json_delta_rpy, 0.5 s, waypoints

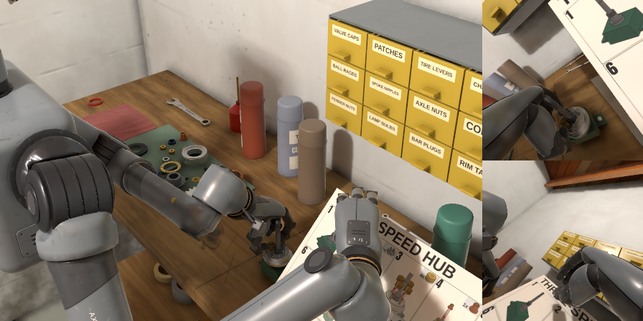R 472 -359 1131, 62 55 -56, 40 39 83, 12, tips 17 32 124, 25 61 124, 6 61 124, -14 61 121. L 448 -175 960, 1 0 -100, -99 -15 -1, 9, tips 17 -29 108, 25 -64 109, 6 -44 72, -13 -40 64. Base. Camera -139 -918 1780, 48 68 -54, 80 -60 -5

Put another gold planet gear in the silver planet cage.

{"right": {"position": {"x": 0.0, "y": 0.2, "z": 0.1}, "thumb": {"thumb_x": 0.4, "thumb_y": -0.5, "thumb_z": -0.3}, "index": {"index_x": -0.1, "index_y": 0.2, "index_z": 0.1}, "middle": {"middle_x": 0.0, "middle_y": -0.7, "middle_z": 0.3}, "ring": {"ring_x": -0.5, "ring_y": 0.1, "ring_z": 0.0}}, "left": {"position": {"x": 0.1, "y": -0.2, "z": 17.9}, "thumb": {"thumb_x": -0.6, "thumb_y": -0.4, "thumb_z": 0.1}, "index": {"index_x": -0.3, "index_y": -0.3, "index_z": -0.2}, "middle": {"middle_x": 0.0, "middle_y": 0.4, "middle_z": 2.6}, "ring": {"ring_x": 0.0, "ring_y": -0.2, "ring_z": 2.5}}}
